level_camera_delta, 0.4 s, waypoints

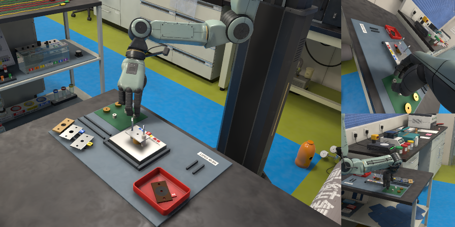R -74 597 908, 0 100 0, -14 0 -99, 24, tips 20 35 148, 30 78 150, 8 78 150, -13 48 80. Base. Camera 641, 4 56 83, 100 -8 0

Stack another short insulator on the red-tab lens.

R499517499500500500486t500507500i500491500m500491500r500500500 B500500500
